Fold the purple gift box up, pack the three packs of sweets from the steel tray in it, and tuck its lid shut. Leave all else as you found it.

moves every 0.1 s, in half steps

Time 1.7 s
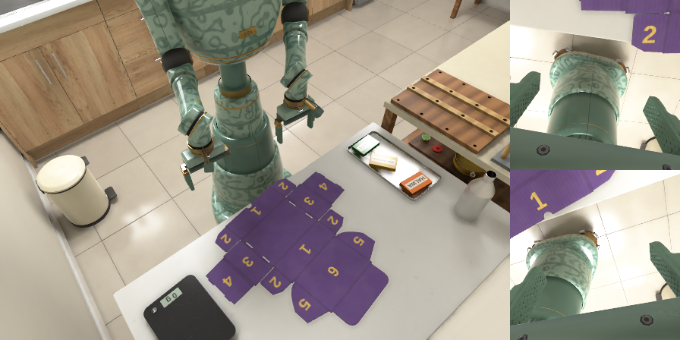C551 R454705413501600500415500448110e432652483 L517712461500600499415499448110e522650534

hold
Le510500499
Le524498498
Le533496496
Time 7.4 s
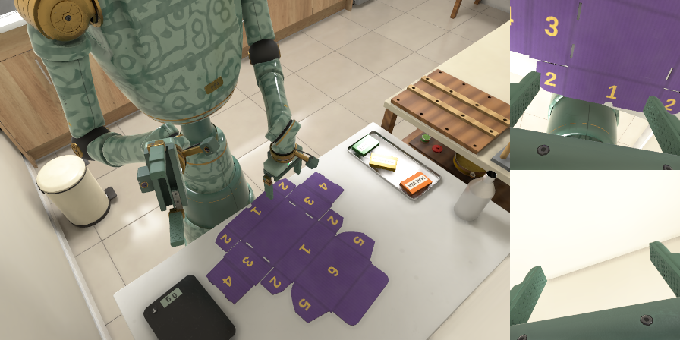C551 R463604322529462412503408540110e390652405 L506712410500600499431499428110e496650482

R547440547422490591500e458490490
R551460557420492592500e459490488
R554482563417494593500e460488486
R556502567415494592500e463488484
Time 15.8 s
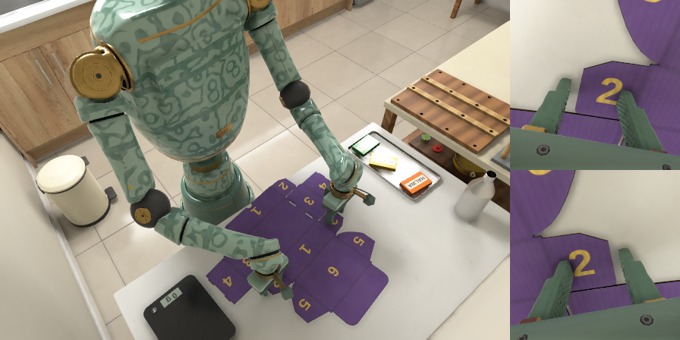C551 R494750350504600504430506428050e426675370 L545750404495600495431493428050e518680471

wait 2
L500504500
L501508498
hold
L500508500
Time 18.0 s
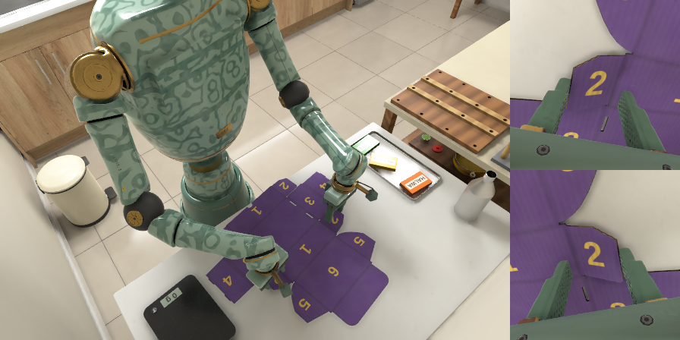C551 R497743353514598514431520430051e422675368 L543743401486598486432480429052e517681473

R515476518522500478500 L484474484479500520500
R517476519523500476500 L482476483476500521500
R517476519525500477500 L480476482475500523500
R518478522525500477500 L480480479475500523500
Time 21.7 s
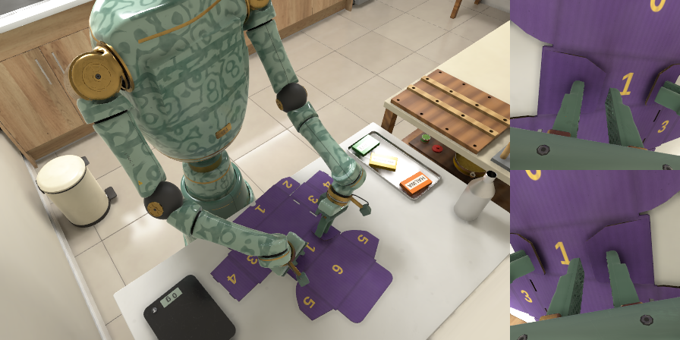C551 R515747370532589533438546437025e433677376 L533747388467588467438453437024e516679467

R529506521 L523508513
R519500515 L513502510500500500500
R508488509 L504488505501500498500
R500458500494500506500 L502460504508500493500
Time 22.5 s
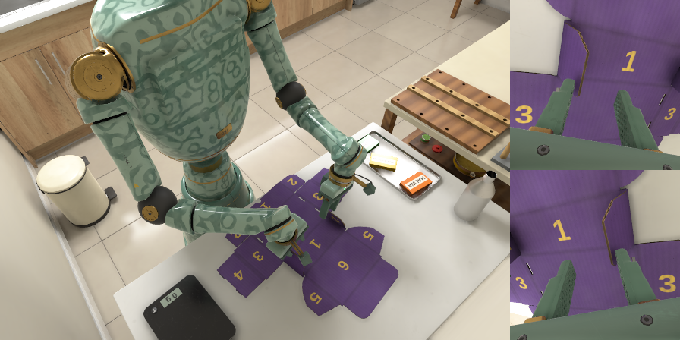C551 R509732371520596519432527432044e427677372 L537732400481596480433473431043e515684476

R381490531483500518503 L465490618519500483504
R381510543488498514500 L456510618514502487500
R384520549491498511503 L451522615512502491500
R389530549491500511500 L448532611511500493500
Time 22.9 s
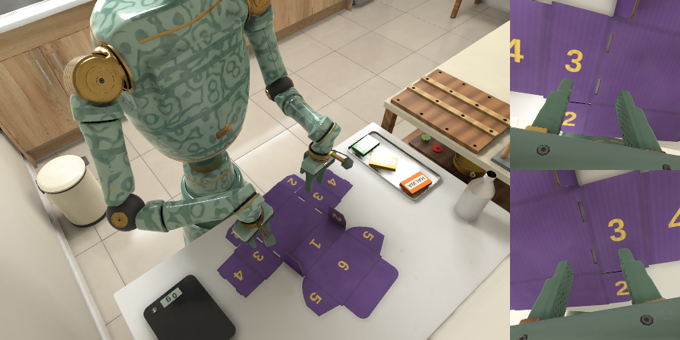C551 R485732379510599509431513429050e407680371 L528733425492599490431487429047e506691496

R396540549492500509500 L449540605510500494500
R422552540496500507500 L458550577506500497500
R454554529 L470554545504500498503
R479538516 L486538520
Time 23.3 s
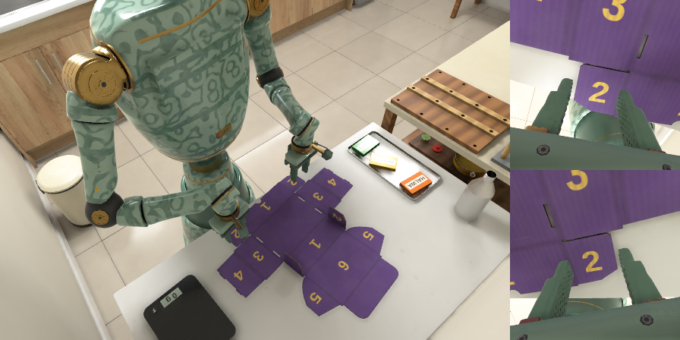C551 R468742388506600505430508429050e394682375 L519743441495600495431493428047e499691513

L496514507
hold
hold
hold
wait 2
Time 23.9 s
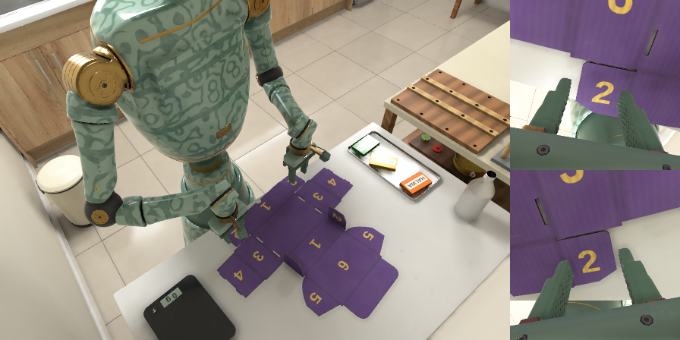C551 R468744389505600505430508429050e393682376 L519744442495600495431494428050e499691514

hold
R500498500
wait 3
R498518499 L497518501
R497534501 L497534501
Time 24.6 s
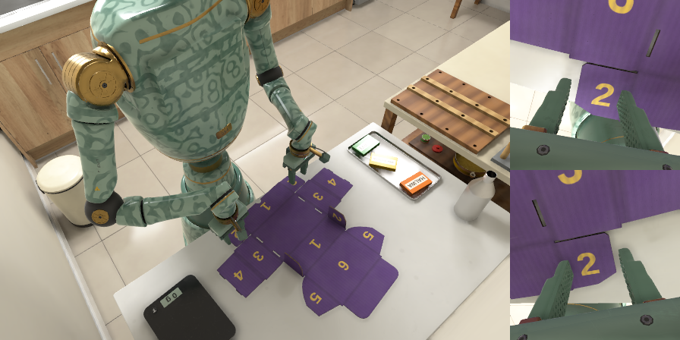C551 R467747388505600505430507429050e393682376 L519747442495600496431494428050e499691514

R499532502 L499532502
R502522504 L498522499
R507510508 L492510493
R509504512 L488502489
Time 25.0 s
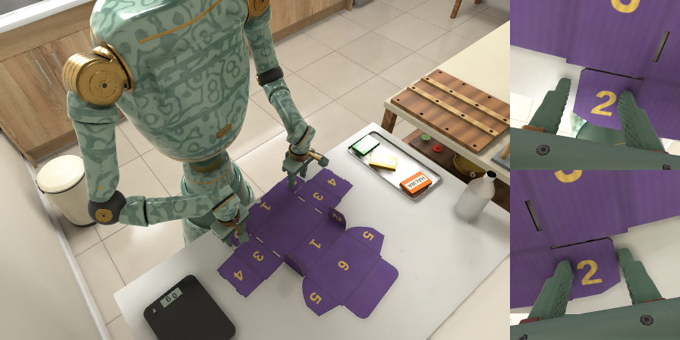C551 R468751390505600505430508429050e394683378 L518751441496600496431494428051e499691513

R512500511 L486502485
R510500510 L488502489
R509496508 L492500491
R508492509 L491496492
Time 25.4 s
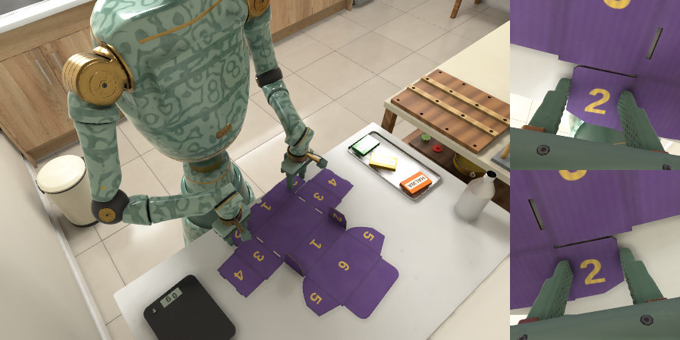C551 R469750390504600504430506429051e396684379 L517751440497600496431495428052e499692512

R508488509 L491492492
R508486509 L489486491
R508482509506500494500 L490482490494500506500
R508478509509500492500 L488480489490500510500
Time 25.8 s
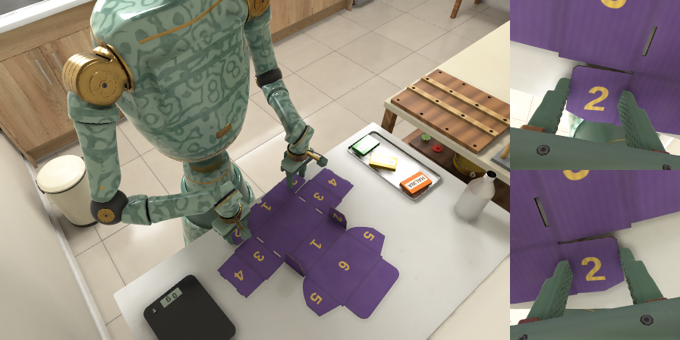C551 R469748390505600505430507429051e395684378 L517748440496600496431494428052e498692512

R509478512514500487500 L488478489486500513500
R511476513516500484500 L486476488484500516500
R513476514517500482500 L485476487483500518500
R513474517520500481500 L483476486479500520500
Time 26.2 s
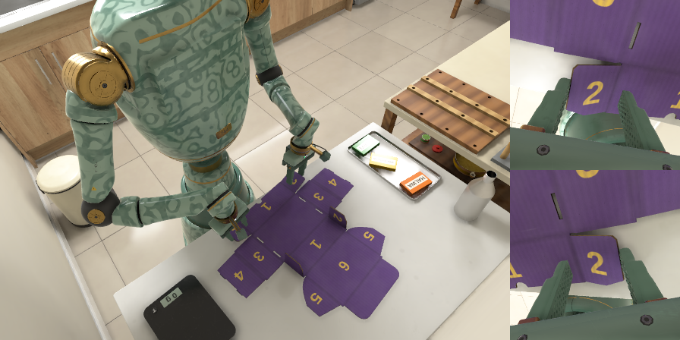C551 R470743391513598513431518430051e391682376 L516744439488599488432483429052e499691515

R515474518522500478500 L481476485478500522500
R515476518525500477500 L480476482477500524500
R517476519525500477500 L479476481474500525500
R519478520525500477500 L477478480474500525500
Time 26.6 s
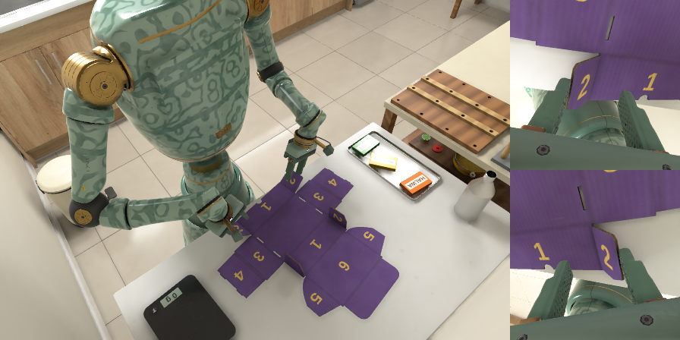C551 R472737393528592528436539434051e386679374 L514737437473592472436461434051e500690519

R519482523522500478500 L475484479478500522500
R519488523521500480495 L474490476481500521494
R519496523519500483500 L473498475482500520500
R521506524514500487490 L473508475487500515490
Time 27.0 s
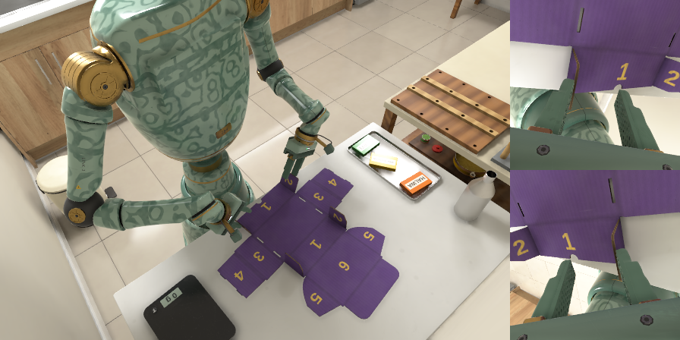C551 R476733397538584539442555440034e383678374 L511733433463584461441446440034e500690520

R521518524 L473522475
R519530523500500500491e521522528 L476534477499500502491
R519542520495500509500 L480546482507500495500
R522530522492500509500 L480530479507500492500
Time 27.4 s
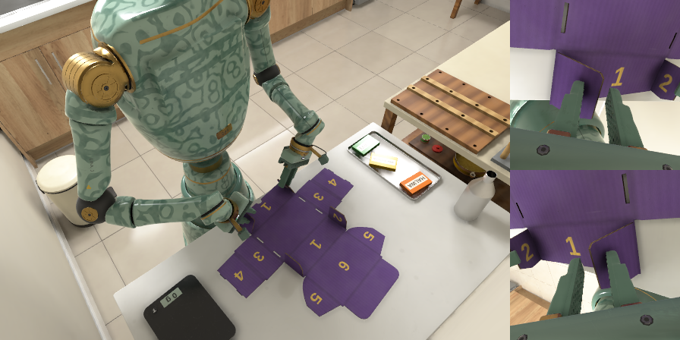C551 R480738401538584539441555440025e387682379 L506739429462584462442446439025e497691516

R519526523491500508500 L479526481508500491500e477506471
R519528523489500507500 L479530481509500489500e476506470
R518530517 L482530483
R512530511 L488528489
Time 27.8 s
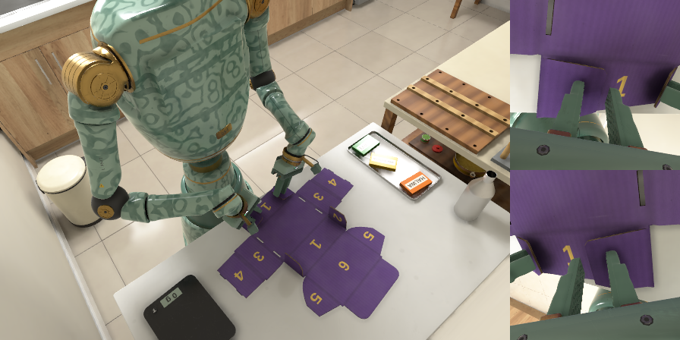C551 R484745405533588534439547437025e394686383 L502745425468588466438453437025e492692511

R505524507 L494522494
R502516504 L495516497
R501508503 L497512498
hold
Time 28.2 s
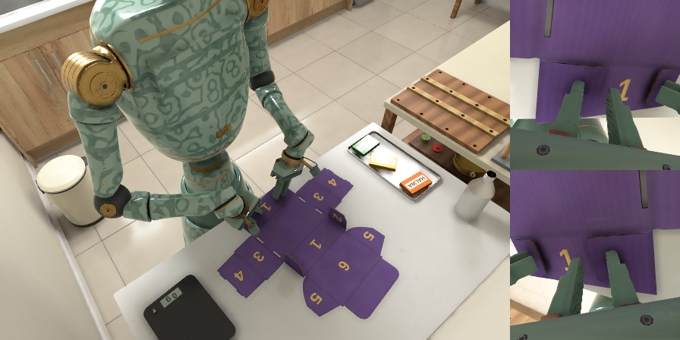C551 R485747406533588533439547437025e395686384 L502747424468589466438454436024e492692510

R501506503502500501500
hold
hold
R501498503 L497502498
R499484502499500502500 L498488499502500501500
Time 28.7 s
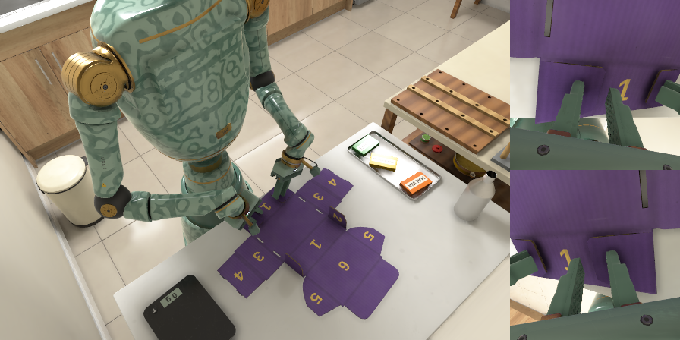C551 R485746406533588533438547437025e395687384 L502747424468589467438454436025e492692510

R497456498493500508500 L501458503508500493500
R495430493484494512514 L505430507514506483522
R505432487475464504500 L515428518517534470500
R522448482469432494510 L523438525516566463514
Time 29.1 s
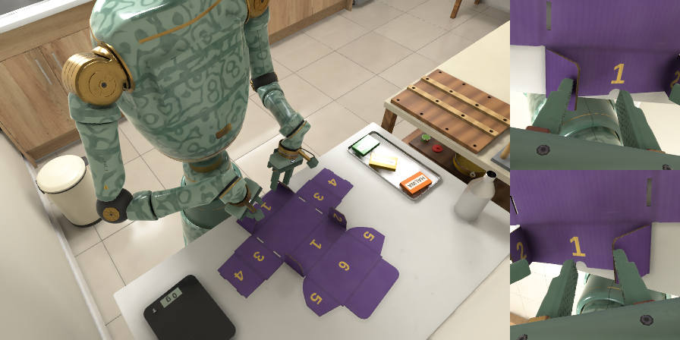C551 R485734404525594525449535421049e398685380 L503734427479596480422471444059e494692508

R546470485471416481500 L525460526511586465500e550494480
R565488496475412474508 L522480522506594473511e550492489
R575498502478410469500 L517492519505598480500
R579504504481412468509 L518498517503598483510
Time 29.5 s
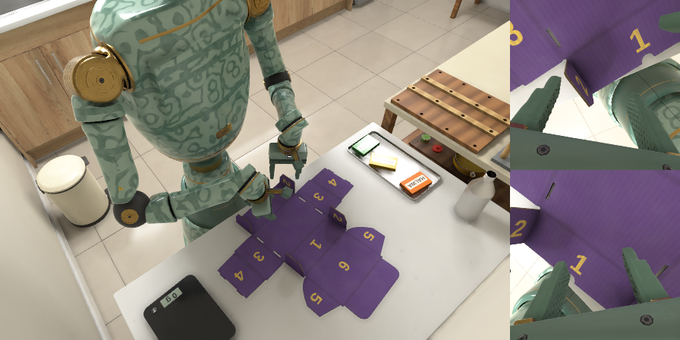C551 R499732403527593525515521403066e412682374 L507730431490599495401491508080e506691505

R579506504483412469500 L516502516502596485500
R576508504483416469504e563488506 L514508515503592486506
R563522504485432473500 L511524513502576488500
R542538503490452481500 L508538509502554492500
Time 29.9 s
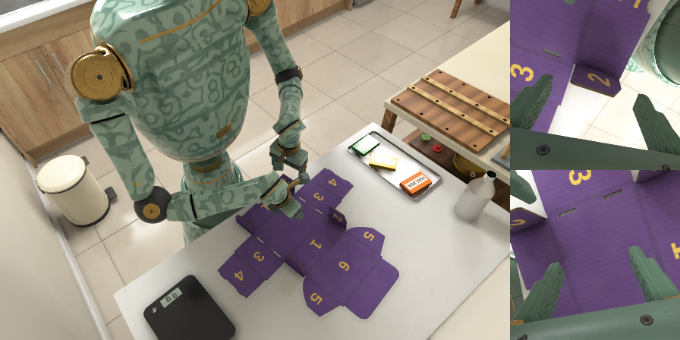C551 R514736404529591530566503425070e425679375 L510734434499600500423499563086e515688506

R521530500494474490500 L503530506500530496500
hold
R500500500
hold
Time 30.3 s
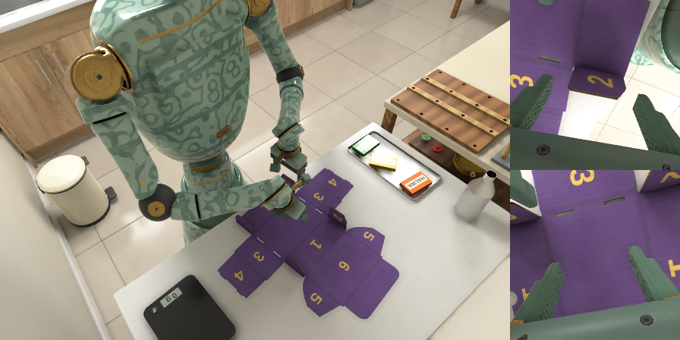C551 R515738404530590531572500430070e428679377 L511736435500600500429500570086e516687507

hold
hold
R498522499 L496520500506498506497
R497544498500498500500 L491540499512498511494
R496550500 L493544500513498514500
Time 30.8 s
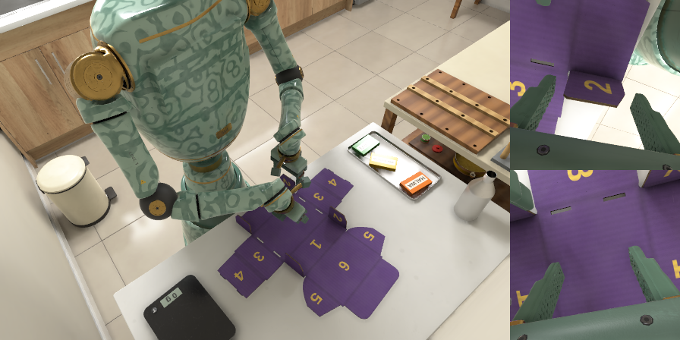C551 R515743404529590531572500431070e428680378 L510741435496600504428494569080e516687505

R498542499 L496534502511498513500
R500534500 L500520500507500508500
R499526502 L504508498
R497516501 L508500493
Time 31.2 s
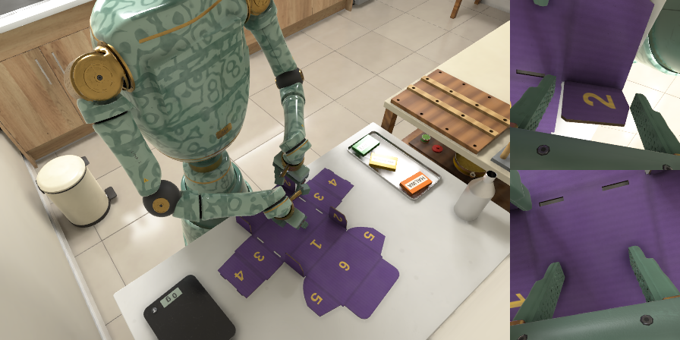C551 R515749404530590531572500431070e429681381 L510746435490599510428486568080e516687502

L509500492
L510498490506500506500
L509494492512500511500
L510492490518498517500e504496456
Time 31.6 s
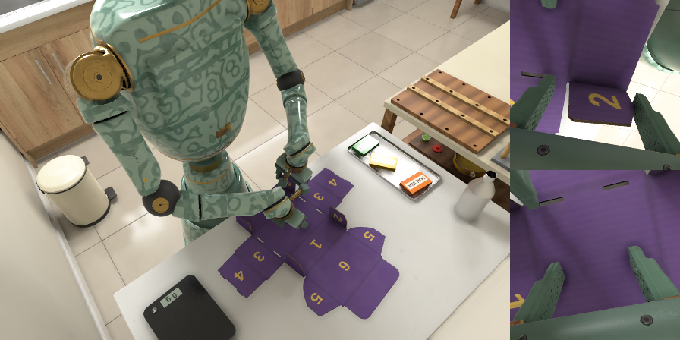C551 R515749404530590531572499431070e429681381 L511745433487598513429481568081e517687498

L510494490522498522500
L512492486523500525500
L515488486520500521500
L520482481506500506500
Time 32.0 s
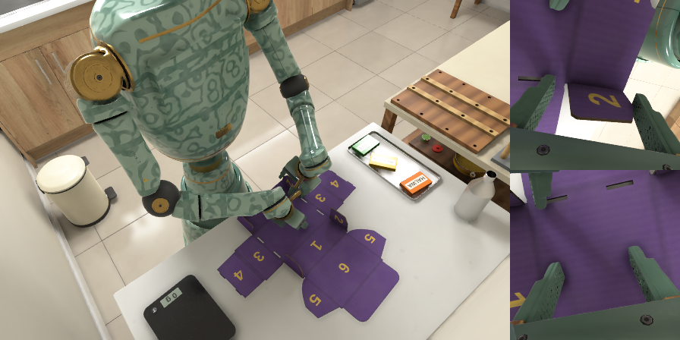C551 R515749403530590531572499430070e429681380 L512744432471591528434459563081e519684486

L522478478490500490500
L526474475478500478500
L528472475474500473500
L529478473477500475500
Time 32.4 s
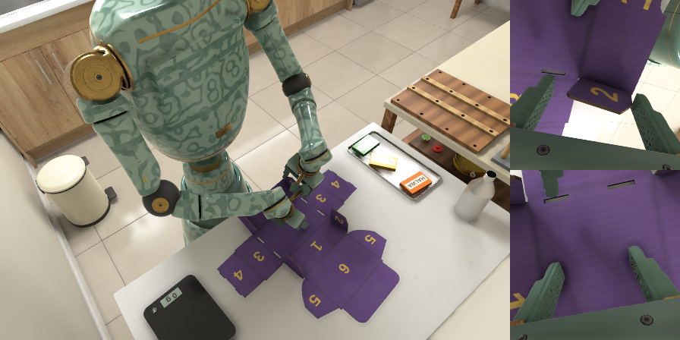C551 R515749403531590531572499430069e429681380 L516738427480596519431473567082e521684489

L528486475485498482500
L531492474491498488500
L532496472492500491500
L535502472490500490500
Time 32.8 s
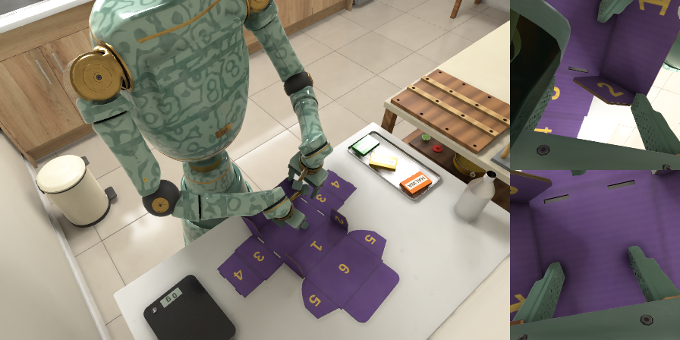C551 R515749403531590531572499430069e429681380 L521734422487598513429482568081e523683487

L536506470490500490500e499500490
L534512473492500491500
R495508504 L529516477492500491500
R496478502 L519516488
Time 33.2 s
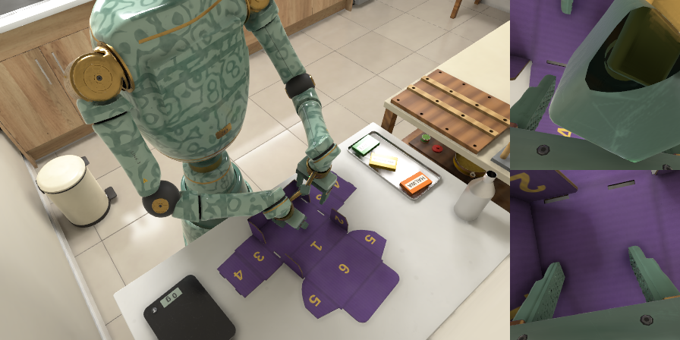C551 R515749403530590531572499430070e429681380 L527734416491599508428488569080e523682483

R496438502
R500400500
R493394500499500502493
R464416511493500508500
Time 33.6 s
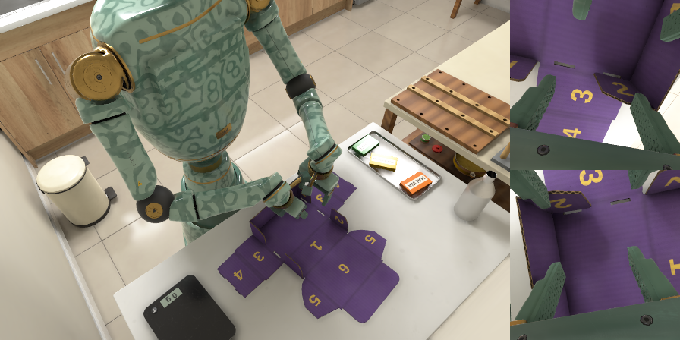C551 R514732404530591530572500430063e427678374 L528734415492599507428489569080e524682483

R430448522485500514493
R415478527484498516500
R423494525487498515500
R453500514491500511500
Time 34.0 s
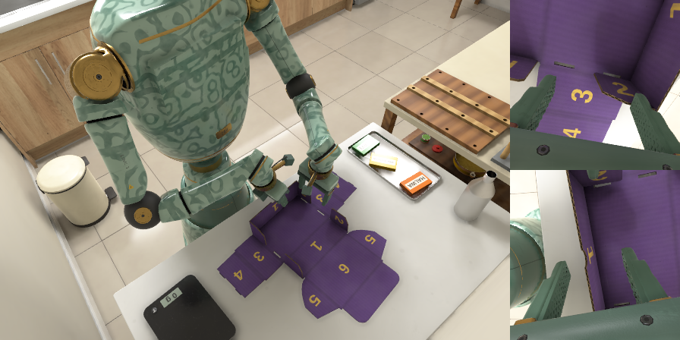C551 R499726409520596521572500431056e421677370 L528734415492599507428490569080e524682483

hold
hold
hold
R503540502500504500500
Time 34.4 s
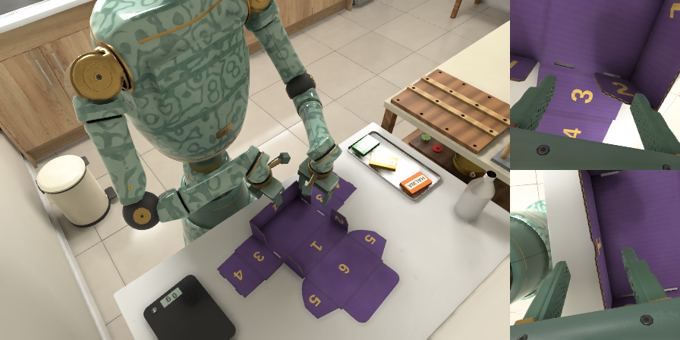C551 R497726409519596519572500431056e420677370 L528734415492599507428489569080e524682483

R509578501500508500484
R511586497500506500500
R510568494500504500500
R505542496
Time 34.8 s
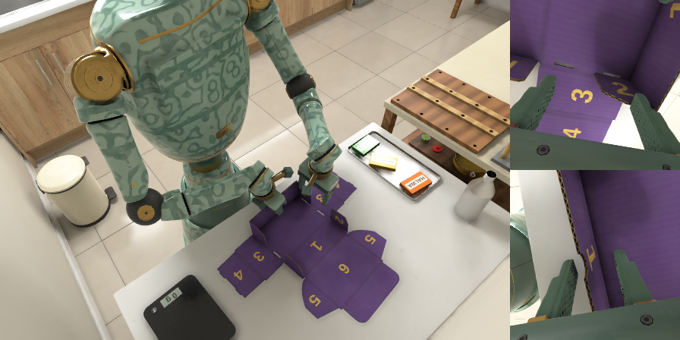C551 R499742408519596519569501428040e420681375 L528734415492599507428489569080e524682483

hold
hold
R501498498498500499460
hold
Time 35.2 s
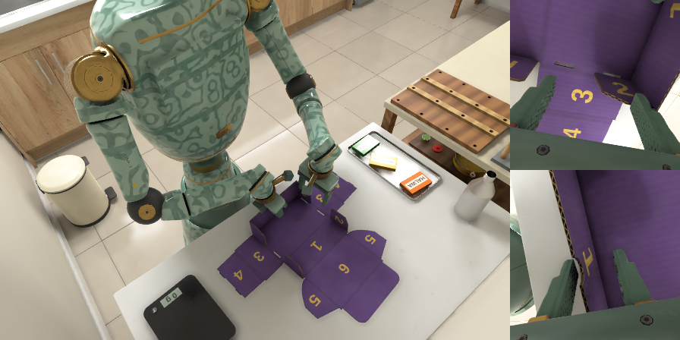C551 R499743408519596518569500427025e420681376 L528734415492599507428490569080e524682483

R500500500
hold
hold
hold
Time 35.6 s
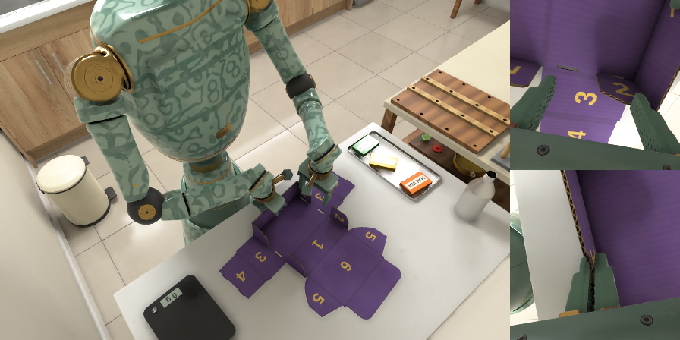C551 R499743409519596518570500429003e420681376 L528735415493600507428490569080e523682483

R504506498 L497494505
R504512498 L503482499499500497503
L535474467496502495500
L566474434492504493503
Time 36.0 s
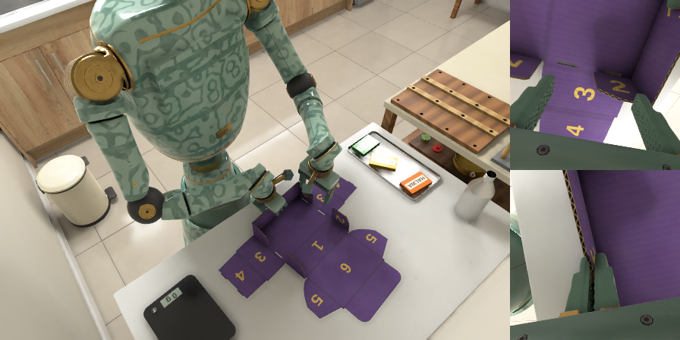C551 R499743408520596518569499428003e420681376 L531731413495600506428492569083e525681482

L586488414491506492500
L585508415490506490500
L559536446490504490500
L525556480490502490500
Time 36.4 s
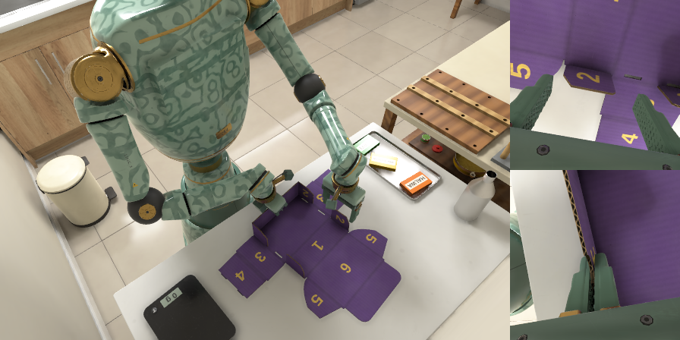C551 R499743408519596518569499428003e420681376 L546733397501600500431501572086e528672468

L505544499
hold
L502504501498500499500
hold
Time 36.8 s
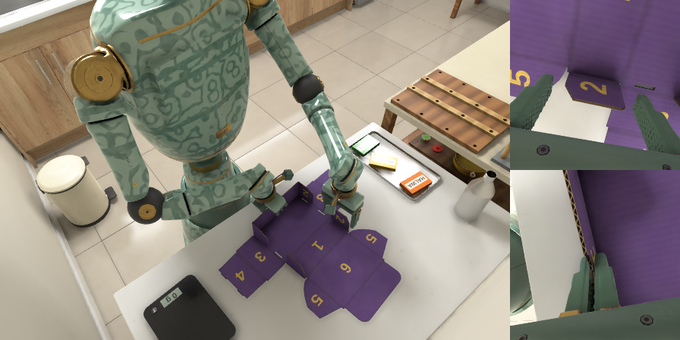C551 R499743408520596518570499428003e420681376 L547739397503600497431505572086e528673469

hold
L502522501494498494500
L505542503490494490496
L502538504492496491500
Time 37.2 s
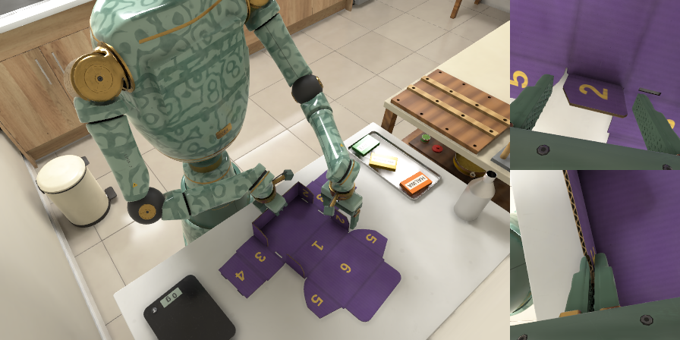C551 R499743408520596518570499428003e420681376 L548743398507599493430510571081e527675471

L497518505494498494500
L494506506
L493502508498500499500
L493498508494500494500
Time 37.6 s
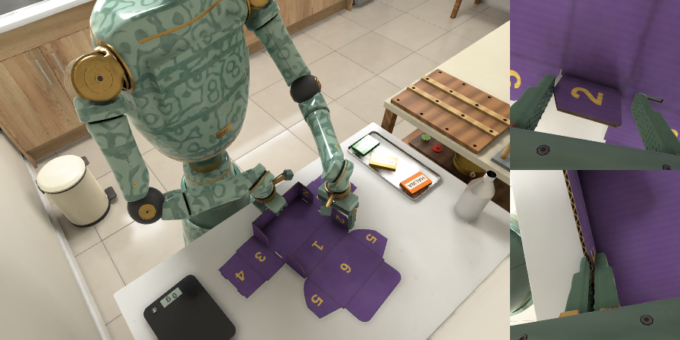C551 R499743408520596518570499428003e420681376 L547746399510599490430514570082e526677474

L492494507488500489497
L491496508482500483500
L490496510478502478500
L490494510477502475500
